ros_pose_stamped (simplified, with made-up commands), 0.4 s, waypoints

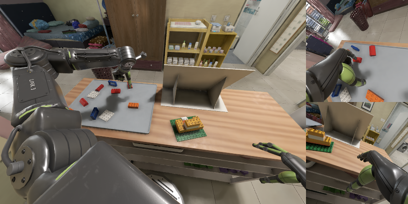R 391 -241 72, 15 39 -91, 91 31 29, 96, tips 15 -12 123, 21 106 124, 4 106 125, -13 107 122, -28 104 102. L 428 470 129, 0 0 -100, -24 -97 0, 52, tips 15 -1 124, 15 -92 125, 6 -44 74, -10 -40 66, -21 -39 60. Base. Head 33 47. Camera 87 44 509, 57 38 -73, 55 -84 0
right_pose: {position: {x: 0.3909, y: -0.2409, z: 0.0723}, orientation: {x: -0.549, y: -0.808, z: -0.208, w: 0.046}}
right_gripper: {position: 0.0960}
right_thumb: {thumb_x: 0.0150, thumb_y: -0.0120, thumb_z: 0.1231}
right_index: {index_x: 0.0211, index_y: 0.1057, index_z: 0.1242}
right_middle: {middle_x: 0.0040, middle_y: 0.1063, middle_z: 0.1253}
right_ring: {ring_x: -0.0125, ring_y: 0.1067, ring_z: 0.1216}
right_little: {little_x: -0.0282, little_y: 0.1044, little_z: 0.1022}
left_pose: {position: {x: 0.4277, y: 0.4696, z: 0.1291}, orientation: {x: 0.993, y: -0.121, z: 0.000, w: 0.002}}
left_gripper: {position: 0.0515}
left_thumb: {thumb_x: 0.0151, thumb_y: -0.0013, thumb_z: 0.1244}
left_index: {index_x: 0.0155, index_y: -0.0920, index_z: 0.1253}
left_middle: {middle_x: 0.0062, middle_y: -0.0436, middle_z: 0.0741}
left_ring: {ring_x: -0.0098, ring_y: -0.0400, ring_z: 0.0658}
left_little: {little_x: -0.0210, little_y: -0.0392, little_z: 0.0597}
base: {forward: 0.0000, left: 0.0000, turn_left: 0.000}
head: {pan: 0.582, tilt: 0.819}

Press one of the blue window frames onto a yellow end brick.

right_pose: {position: {x: 0.3911, y: -0.2405, z: 0.0722}, orientation: {x: -0.549, y: -0.808, z: -0.207, w: 0.046}}
left_pose: {position: {x: 0.4465, y: 0.6173, z: 0.1061}, orientation: {x: 0.998, y: 0.058, z: 0.001, w: -0.002}}
left_thumb: {thumb_x: 0.0152, thumb_y: -0.0014, thumb_z: 0.1244}
left_index: {index_x: 0.0159, index_y: -0.0913, index_z: 0.1255}
left_middle: {middle_x: 0.0063, middle_y: -0.0436, middle_z: 0.0742}
left_ring: {ring_x: -0.0099, ring_y: -0.0399, ring_z: 0.0657}
left_little: {little_x: -0.0207, little_y: -0.0393, little_z: 0.0598}
